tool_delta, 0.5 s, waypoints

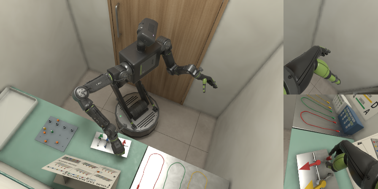R -100 1483 401, -1 100 0, 51 1 -86, 14, tips 15 26 124, 15 67 126, 7 43 73, -10 40 66, -22 39 59. L 577 1359 851, 34 49 -80, -90 -9 -43, 96, tips 15 12 123, 21 -106 124, 4 -106 125, -13 -107 122, -28 -104 102. Base. Camera 1542, 3 86 50, 100 -3 0

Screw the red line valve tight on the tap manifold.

R499500500499500455499t500500500i499500499m500500501r500500500l500500500 L500500500500500500500 B500500500
